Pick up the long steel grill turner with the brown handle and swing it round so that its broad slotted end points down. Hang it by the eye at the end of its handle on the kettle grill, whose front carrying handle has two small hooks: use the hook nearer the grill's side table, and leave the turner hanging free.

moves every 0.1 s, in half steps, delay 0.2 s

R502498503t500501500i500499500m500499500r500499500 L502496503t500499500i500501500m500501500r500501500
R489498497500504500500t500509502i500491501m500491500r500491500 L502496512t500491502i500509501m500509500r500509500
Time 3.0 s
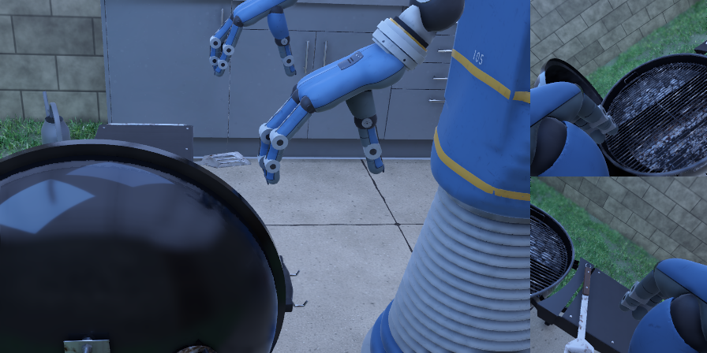C526 R501616649500600500401500490154t526483696i537667699m507668700r478668694e596461670 L533611500500600500599500510153t526517696i537333698m507332700r478331694e613457542

R471500489498508501500t500512502i500487501m500488500r500488500 L499496528t500488501i500513501m500512500r500512500
R446502477498516501500t500515501i500487500m500488500r500488500 L499498544t500485501i500513500m500512500r500512500
R427504472498524501500t500511500i500488500m500488500r500488500 L496498555t500488500i500512500m500512500r500512500
R430502473497524504500t500509499i500488500m500488500r500488500 L497498548t500488500i500512500m500512500r500512500
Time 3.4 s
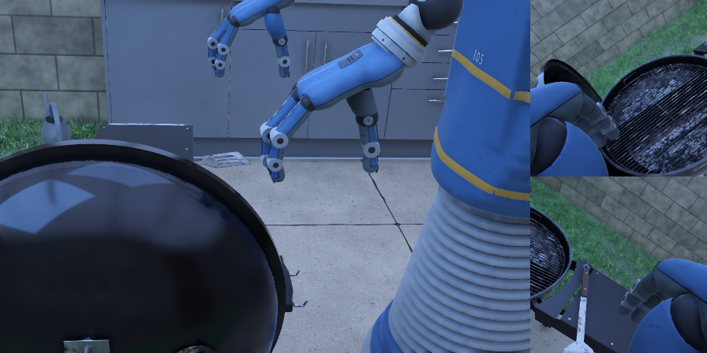C526 R497616648500600500400500493137t527493698i537655700m507657700r478658694e596462668 L533611503500600500599500511136t527506698i537345700m507343699r478342694e613457543

R452500479497518504500t500511500i500487500m500488500r500488500 L498498533t500488500i500513500m500512500r500512500
R472498486498512505500t500512500i500488500m500488500r500488500 L502498520t500488500i500512500m500512500r500512500
R482496492500510504500t500512500i500488500m500488500r500488500 L504496511t500489500i500512500m500512500r500512500
R483496494500510504500t500510500i500489500m500488500r500488500 L503496510t500490500i500512500m500512500r500512500
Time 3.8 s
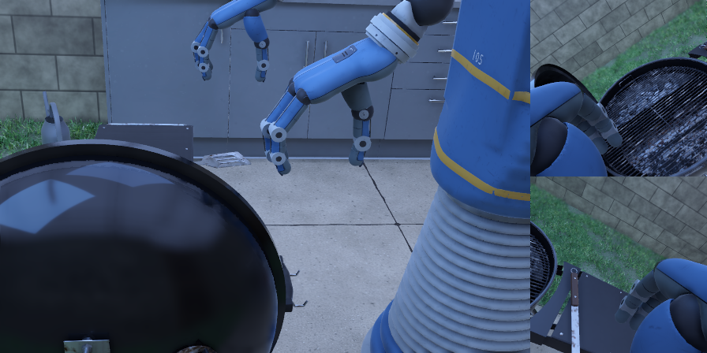C526 R486617643501600498400501506102t527510698i537636700m507640700r478640694e594470651 L532611510500600500599500511100t527488698i537364700m507360700r478360694e612457552

R483498494500508504500t500509500i500495500m500490500r500495500 L500496509t500491500i500512500m500512500r500512500
R483502494499508503500t500503500i500497500m500495500r500495500e485526477 L501498511t500491500i500512500m500512500r500512500
R481502495499508503500t500502500m500497500r500496500e482524485 L501498511t500491500i500512500m500512500r500512500
R482500496498508501500t500503500r500497500e480520493 L501496511t500491500i500511500m500512500r500512500
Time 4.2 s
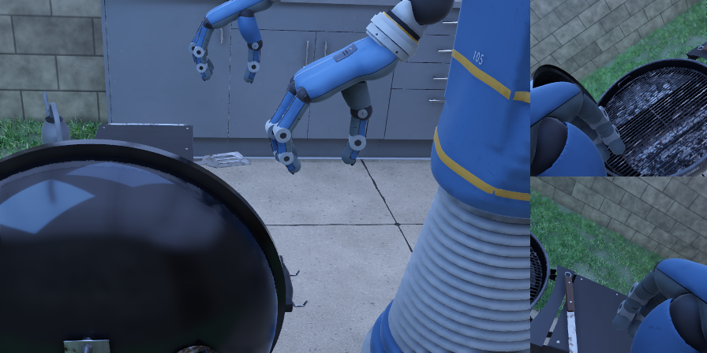C526 R483617641500600498401500511080t527521698i537627700m507627700r478630694e594473646 L532611511500600500599500511075t527477698i537378700m507374700r478374694e613457552

R483498494499510503500t500506500i500496500m500498500e479520496 L501496511t500491500i500505500m500510500r500505500
R477498492499512503500t499500500i500499500m500499500e476522497 Lt500490500i500503500m500505500r500505500
R470500487499516503500t499500500e470528496 Lt500497499i500503499r500504500
R460502486499520503500t500499500i500502500m500501500e467534493 Lt499500500i500501500m500501500r500501500
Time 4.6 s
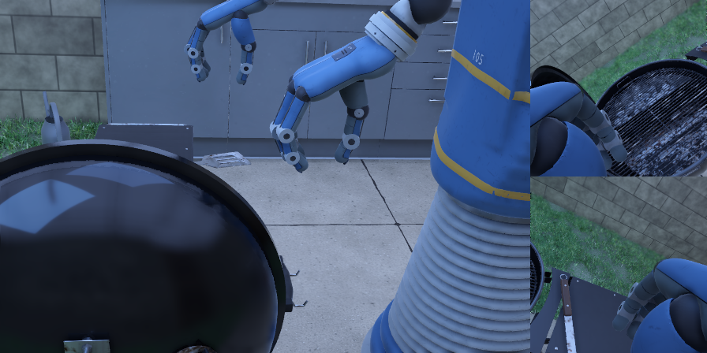C526 R479618640499600497401500516073t527525698i537624700m507625700r478627694e593475644 L532611512500600500599500510051t527466698i537389700m507389700r478386694e613457553

R457502485497522504500i500501500e465534494 Lt500498500i500501500r500501500
R452504483497524504500e459540493 Lt501486498i500506499m500504499
R442506478496532505500e451552491 Lt500499500i501500500m500501500
R428508469496538505500e440568490 Lt499501500m500499500
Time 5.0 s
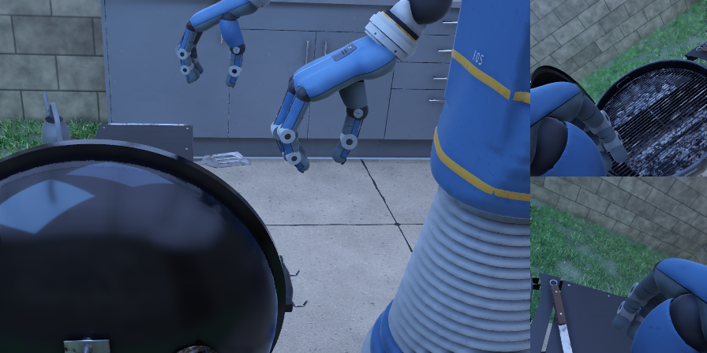C526 R473619637499600497404500528075t526524698i537625700m507626700r478627694e589478644 L532611512500600500599500510045t527462698i537391699m507390700r478389694e613457553

R419514465496542505500e431582491 Lt499504501i500496501
R414516461496544505500e422594500
R410520461494544506500e411606513
R410522461494540506500e406618525
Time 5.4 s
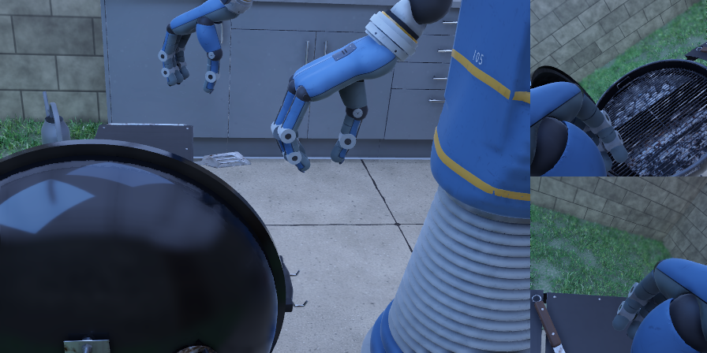C526 R460621632497600495413500549075t526524698i537625700m507626700r478627694e580487643 L532611512500600500599500511043t526460698i537391700m507390699r478390694e612457554

R414524465494534506500e409628530
R421524469494528506500e415638529
R428524474494520506500e425642526
R434526475496512505500e441650517
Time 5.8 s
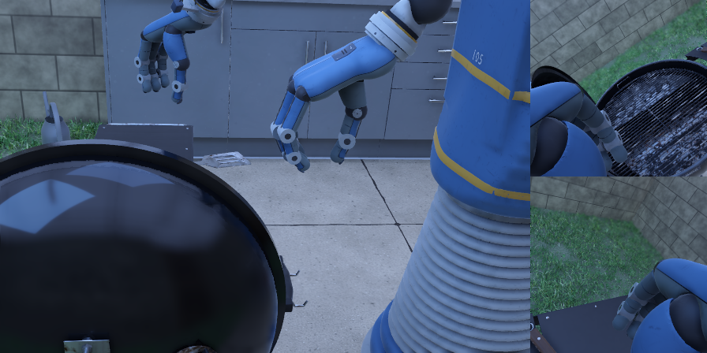C526 R443625625495600495428500569075t526524698i537625700m507626700r478627694e566505646 L532611512500600500599500511043t526460698i537390700m507390699r478390694e613457554

R441528480496506505500e454654503
R452532483
R465530487
R484520493
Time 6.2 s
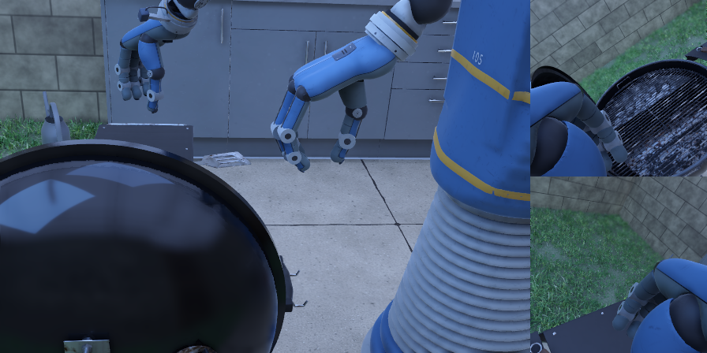C526 R431629620494600495434500575075t526524698i537625700m507626700r478627694e555528649 L532611512500600500599500510043t526460698i537390700m507390699r478390694e613457554

hold
L502496503
hold
hold
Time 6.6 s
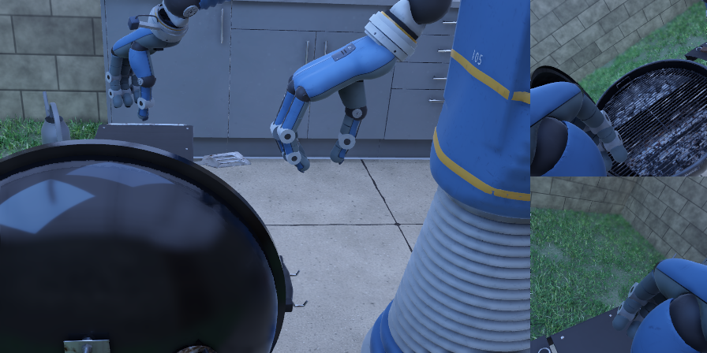C526 R427633618493600493434500575075t526524698i537625700m507626700r478627694e553542648 L532611512500600500599500510043t526460698i537390700m507390699r478390694e613457554

R507498505
hold
L505496504
L505494504
hold
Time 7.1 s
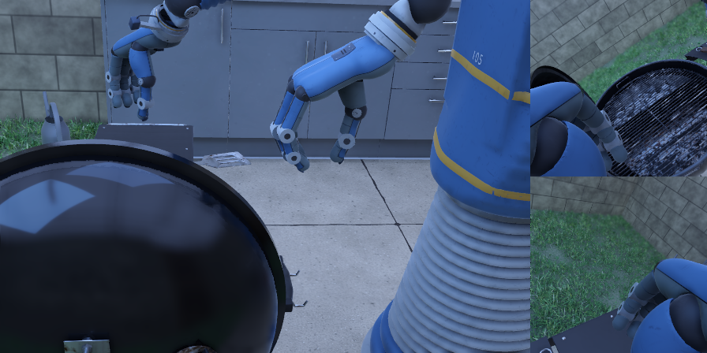C526 R427633618492599493434500575075t526524698i537625700m507626700r478627694e553541648 L531611513500600500599500510043t526460698i537390700m507390699r478390694e613457553

hold
R509496504
hold
hold
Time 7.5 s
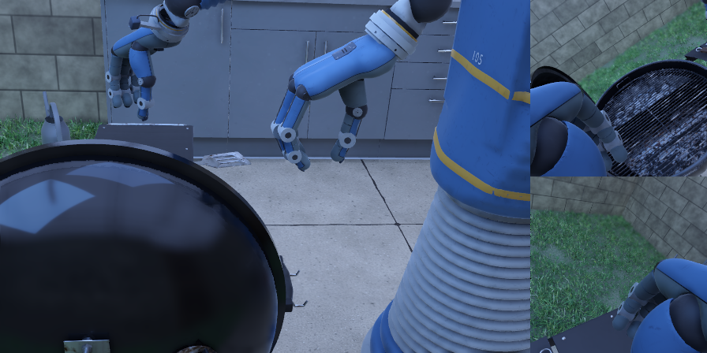C526 R427633618492599493434500575075t526524698i537625700m507626700r478627694e553541648 L532611513500600500599500510043t526460698i537390700m507390699r478390694e613456554

R509500504 L504502503
R509512504e496560497 L504512503e485524497
R508528507e496578497 L504528503e486542496
R510548506e496592497 L502546503e485558494
R510560506e496598497 L502560503e478566494
R509558504e496596497 L502560503e478566494
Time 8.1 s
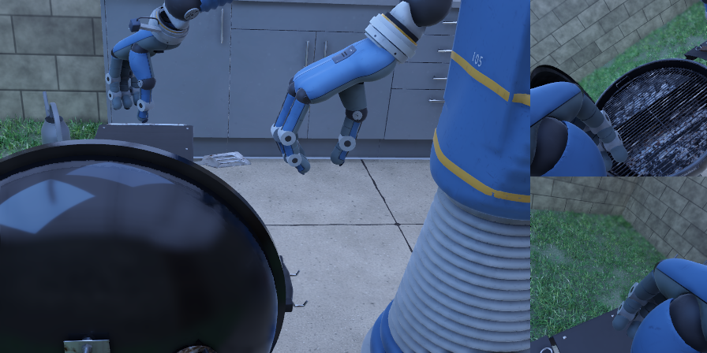C526 R427635618492599493434500575075t526524698i537625700m507626700r478627694e553544648 L532613513500600500599500510043t526460698i537390700m507390699r478390694e613459554

R507554505e498596497 L502558503e478564494
R507548505e499590498 L504550503e484560493
R510546506e497588499 L504548503e486558492
R510544506e497586499 L503546501e489558492
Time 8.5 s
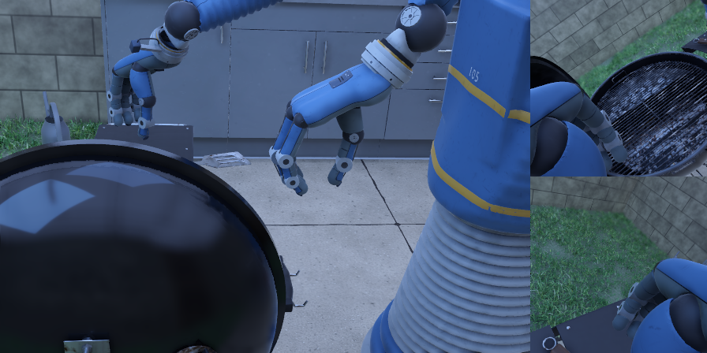C526 R427646618492599493434500575075t526524698i537625700m507626700r478627694e553555648 L532624513500600500599500510043t526460698i537390700m507390699r478390694e611469555

R508546507e497588499 L501546502e491558491
R507546505e499590498 L501546502e492558490
R509548504e499590498 L502548503e490558490
R509546504e499588498 L504548503e490558490
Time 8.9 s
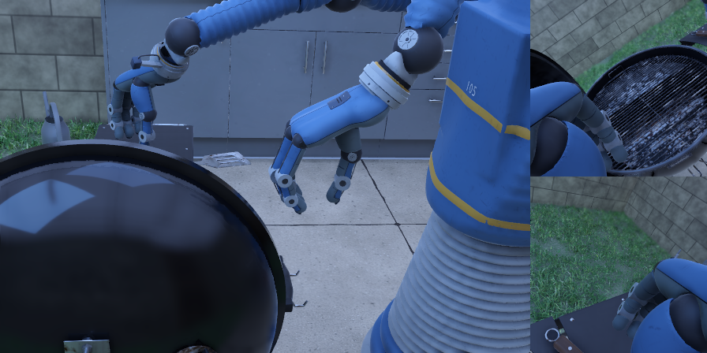C526 R427655618492599493434500575075t526524698i537625700m507626700r478627694e553563648 L532633513500600500599500510043t526460698i537390700m507390699r478390694e611478555

R509538504e499580498 L504540503e498552488
R510524506e499568498 L503526501e502540487
Le499524487
L502498503
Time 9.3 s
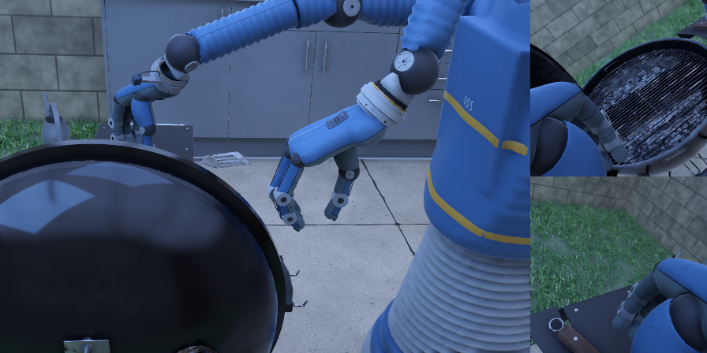C526 R427664618492599493434500575075t526524698i537625700m507626700r478627694e553573648 L532642513500600500599500510043t526460698i537390700m507390699r478390694e612487555

hold
R507498505
L501500502
hold
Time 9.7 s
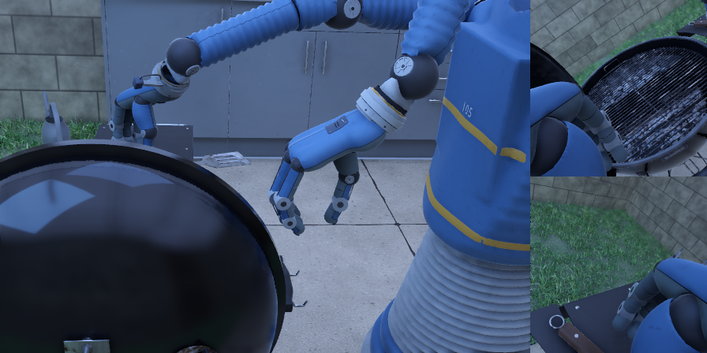C526 R427665618492599493434500575075t526524698i537625700m507626700r478627694e554573648 L532643513500600500599500510043t526460698i537390700m507390699r478390694e613489554

R506498503500500500500t500505500i500495500m500495500r500495500
R508502502
R509508504t500505500i500495500m500495500r500495500
R509512504t500504500i500495500m500495500r500495500
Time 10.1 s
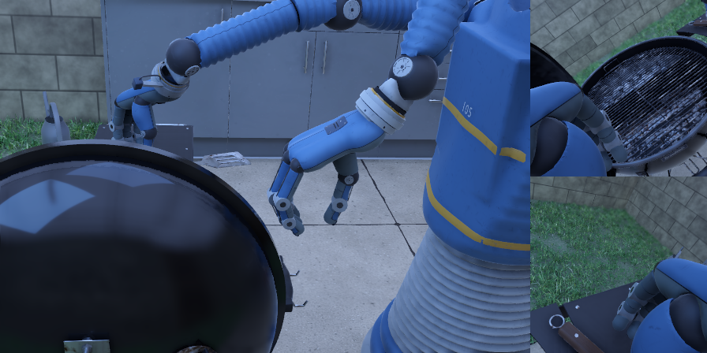C526 R427665618492599493434500575073t526525698i537624700m507624700r478625694e553574648 L532643513500600500599500510043t526460698i537390700m507390699r478390694e613489554

R509512504t500504500i500495500m500495500r500495500
R509510504t500504500i500495500m500495500r500495500
R509510504t500504500i500495500m500495500r500495500
R507510505t500504500i500495500m500495500r500495500
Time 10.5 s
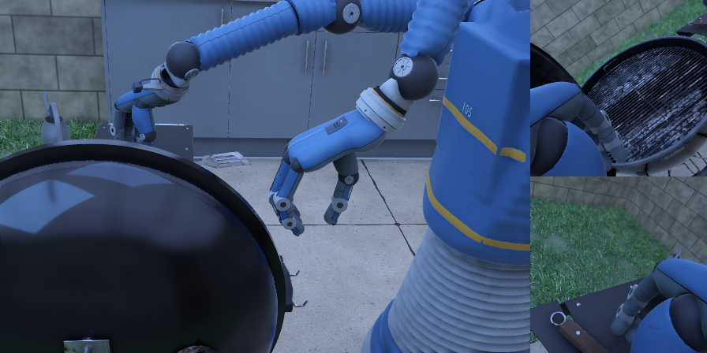C526 R427668618492599493434500575060t527531698i537617700m507617700r478618694e553576647 L532643513500600500599500510043t526460698i537390700m507390699r478390694e613489554

R509510504t500505500i500495500m500495500r500495500
R507510505t500505500i500495500m500495500r500495500
R509510504t500505500i500495500m500495500r500495500
R509512504t499505500i500495500m500495500r500495500
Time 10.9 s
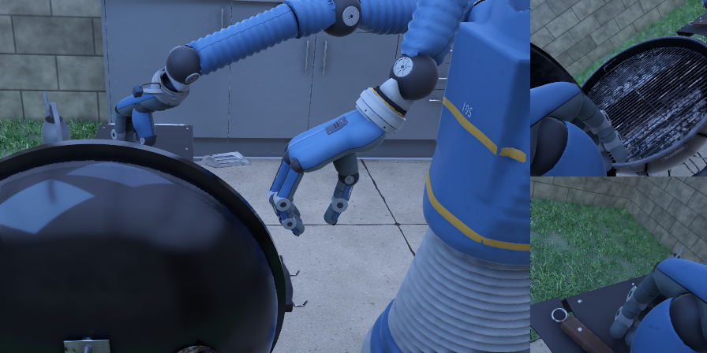C526 R427670618492599493434500575048t527536698i537610700m507611700r478612694e553577647 L532643513500600500599500510043t526460698i537390700m507390699r478390694e613489554

R509512504t499505500i500495500m500495500r500495500
R507510505t500505500i500495500m500495500r500495500
R507510505t500506500i500495500m500495500r500495500
R508510507t500506500i500495500m500495500r500495500
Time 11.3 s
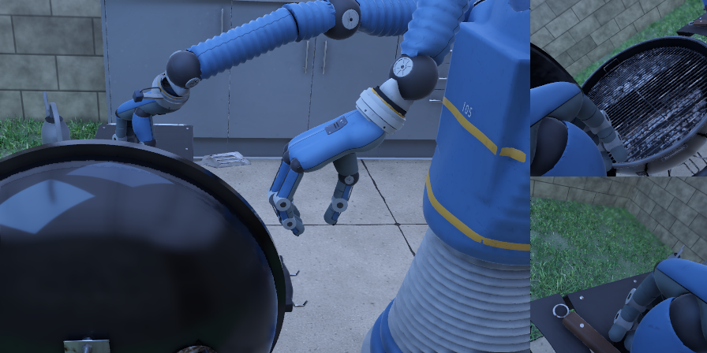C526 R428673618492599493434500575036t526542698i537604700m507604700r478605694e553579647 L532643513500600500599500510043t526460698i537390700m507390699r478390694e613489554

R510510506t500506500i500495500m500495500r500495500
R509496504t500501500i500499500m500496501r500495500
Rm500496500r500495500
Rt500500499m500495500r500495500
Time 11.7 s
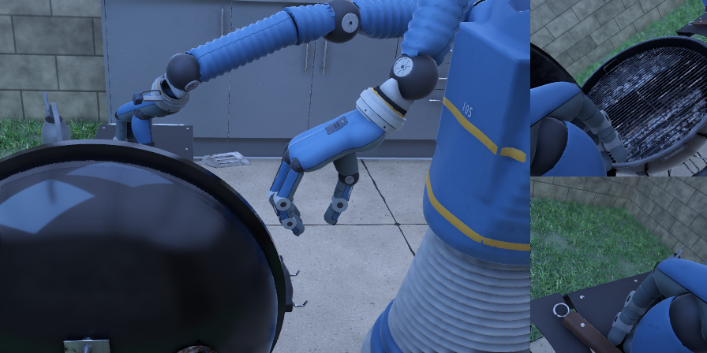C526 R427674618492599493434500575024t527548699i537598700m507598699r478598694e553581647 L532643513500600500599500510043t526460698i537390700m507390699r478390694e613489554

Rm500495500r500495500
Rm500496500r500495500
R510496506t500505499i500497499m500501500r500498500
Rt501513497i500494498m500500498
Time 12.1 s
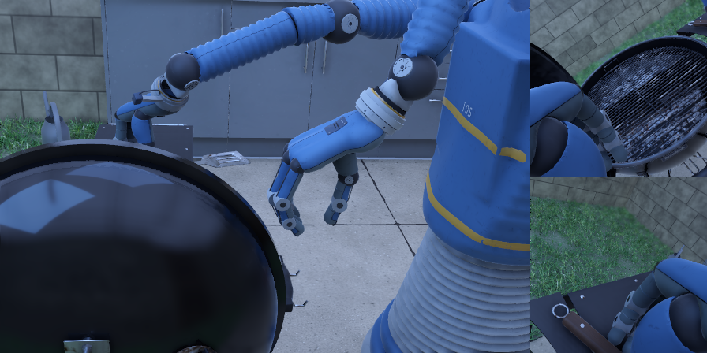C526 R427674618492599493434500575022t527547698i537599700m507592700r478592694e553582647 L532644513500600500599500510043t526460698i537390700m507390699r478390694e613489554

Rt502524493i500488496m500496497
Rt503534489i500481494m500491496
Rt503532490
hold
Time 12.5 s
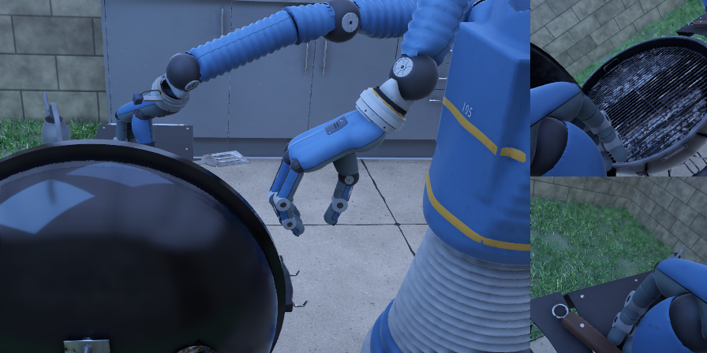C526 R427674618492599493434500575019t526550697i537597699m507593699r478590694e553581647 L532644513500600500599500510043t526460698i537390700m507390699r478390694e613489554

Rt504530490m501490496
hold
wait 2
R511490499500494500500
R515484494500490500500
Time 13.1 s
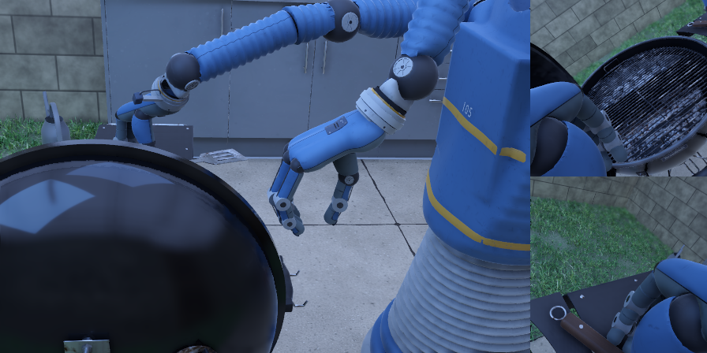C526 R427674618492599493434500575018t526552697i538597700m507593699r478590694e553581647 L532643513500600500599500510043t526460698i537390700m507390699r478390694e613489554

R518482488502484499500
R521482479502478499500
R524486473502472499500
R527490467503466501500m500488495
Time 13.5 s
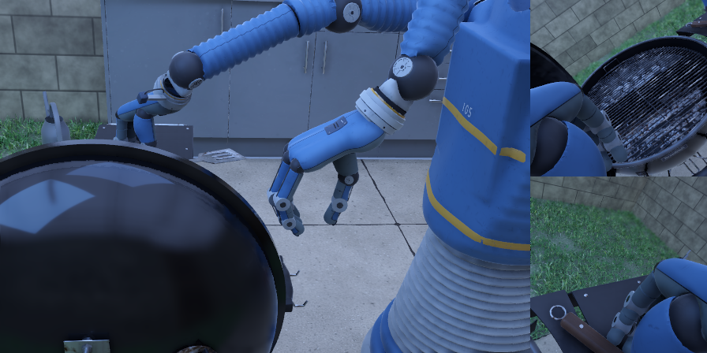C526 R428672616493600493429500570018t526552697i538597700m507594700r478590694e554575647 L532644513500600500599500510043t526460698i537390700m507390699r478390694e613489554

R529490466501464502500
R531492462500462500500
R531492462500460500500
R530492460502460499500
